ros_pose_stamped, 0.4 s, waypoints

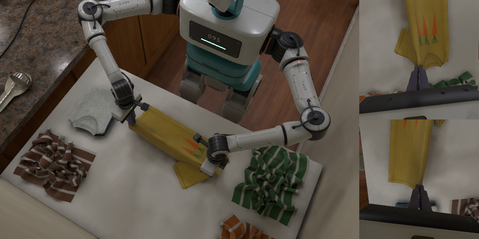R 465 -193 893, 1 1 -100, 100 -6 0, 4. L 489 192 892, 0 0 -100, -100 6 0, 4. Base. Camera 877 272 2121, -38 -22 -90, -49 87 0
right_pose: {position: {x: 0.4648, y: -0.1930, z: 0.8932}, orientation: {x: -0.729, y: -0.684, z: -0.004, w: 0.000}}
right_gripper: {position: 0.0035}
left_pose: {position: {x: 0.4887, y: 0.1922, z: 0.8920}, orientation: {x: -0.685, y: 0.728, z: -0.001, w: 0.000}}
left_gripper: {position: 0.0036}
base: {forward: 0.0000, left: 0.0000, turn_left: 0.000}

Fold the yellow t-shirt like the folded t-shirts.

right_pose: {position: {x: 0.4345, y: -0.1912, z: 0.9284}, orientation: {x: -0.729, y: -0.684, z: 0.000, w: 0.002}}
right_gripper: {position: 0.0000}
left_pose: {position: {x: 0.4591, y: 0.1944, z: 0.9270}, orientation: {x: -0.685, y: 0.728, z: 0.001, w: -0.001}}
left_gripper: {position: 0.0000}
